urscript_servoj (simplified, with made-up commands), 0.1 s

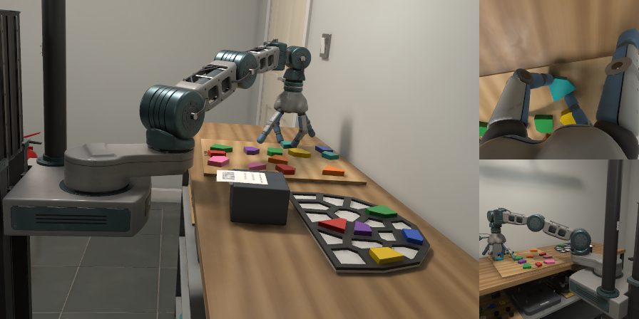R joints -17 -32 62 28 39 90 67, 597 405 34, 0 0 -100, 54 -84 0, 38, tips 0 -28 157, 121 0 141, 0 29 158, -120 0 142. Torso joints 517. Base. Camera 187 -1038 359, 17 95 -26, 98 -15 9
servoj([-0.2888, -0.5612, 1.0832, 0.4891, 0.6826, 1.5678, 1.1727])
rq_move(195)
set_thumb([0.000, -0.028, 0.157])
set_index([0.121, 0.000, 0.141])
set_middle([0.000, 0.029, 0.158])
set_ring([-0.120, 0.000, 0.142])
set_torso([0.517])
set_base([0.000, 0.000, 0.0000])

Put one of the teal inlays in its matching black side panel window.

rq_move(218)
set_thumb([0.000, -0.025, 0.156])
set_index([0.120, 0.000, 0.142])
set_middle([0.000, 0.025, 0.156])
set_ring([-0.114, 0.000, 0.145])
set_base([0.000, 0.000, -0.0001])
